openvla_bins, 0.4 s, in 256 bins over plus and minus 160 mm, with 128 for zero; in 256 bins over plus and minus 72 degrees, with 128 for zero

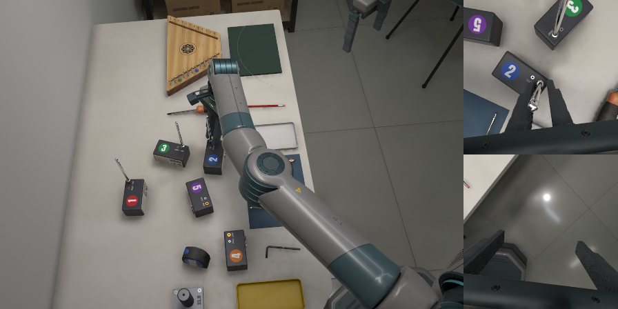R 400 -361 1254, 4 51 86, 77 -57 30, 128. L -57 -52 1257, -14 62 78, -60 -68 43, 22. Camera 1126, -4 -51 -86

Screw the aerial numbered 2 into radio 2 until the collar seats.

128 128 128 128 128 128 255 127 126 129 127 120 113 44
